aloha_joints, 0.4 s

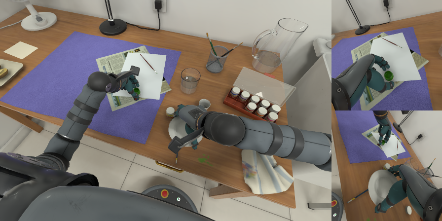R joints 68 31 -89 129 38 -74 59, 340 30 819, 0 -1 -100, 74 67 -1, 96, tips 15 -18 120, 21 110 122, 4 110 124, -12 107 122, -28 103 103. L joints 4 33 2 113 25 -74 47, 466 277 782, 17 -30 -94, -87 -49 0, 43, tips 15 -18 125, 24 -76 125, 7 -76 126, -10 -40 66, -22 -39 59. Torso joints 655. Camera 119 24 1282, 50 17 -85, 32 -95 0
[0.070, 0.579, 0.032, 1.974, 0.435, -1.294, 0.826, 0.45, 0.015, -0.018, 0.125, 0.024, -0.076, 0.125, 0.007, -0.076, 0.126, -0.010, -0.040, 0.066, -0.022, -0.039, 0.059, 1.182, 0.539, -1.549, 2.254, 0.657, -1.286, 1.027, 1.00, 0.015, -0.018, 0.120, 0.021, 0.110, 0.122, 0.004, 0.110, 0.124, -0.012, 0.107, 0.122, -0.028, 0.103, 0.103, 0.655]

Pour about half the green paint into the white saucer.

[0.096, 0.701, 0.032, 1.852, 0.774, -1.179, 0.498, 0.45, 0.015, -0.018, 0.125, 0.024, -0.076, 0.125, 0.007, -0.076, 0.126, -0.010, -0.040, 0.066, -0.021, -0.039, 0.059, 1.180, 0.515, -1.550, 2.243, 0.653, -1.297, 1.035, 1.00, 0.013, -0.011, 0.122, 0.020, 0.103, 0.125, 0.004, 0.107, 0.124, -0.011, 0.101, 0.123, -0.028, 0.103, 0.103, 0.655]
